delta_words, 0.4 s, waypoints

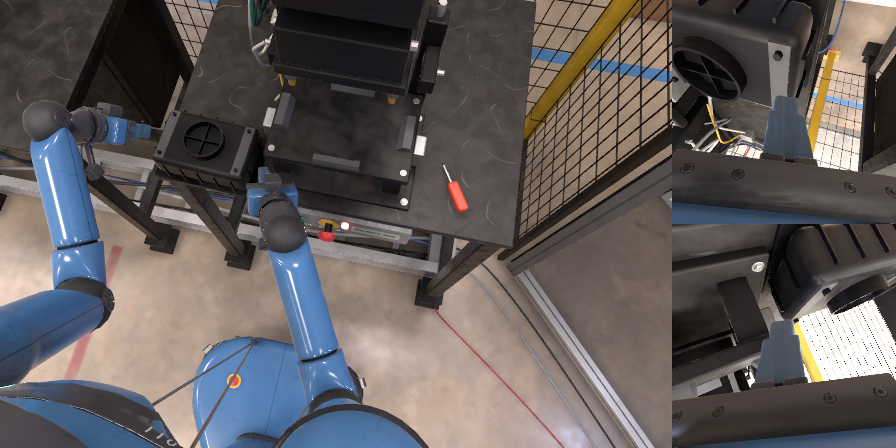R -151 930 411, -28 57 77, -95 -25 -17, 0. L -412 913 506, 36 84 39, -91 22 36, 0. Camera 1969, 0 95 31, 100 0 0

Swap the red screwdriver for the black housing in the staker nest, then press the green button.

R left 28 down 2 away 17 tipaway 2 cw 3 tipleft 1 L left 22 down 16 near 15 tipaway 5 cw 1 tipright 3
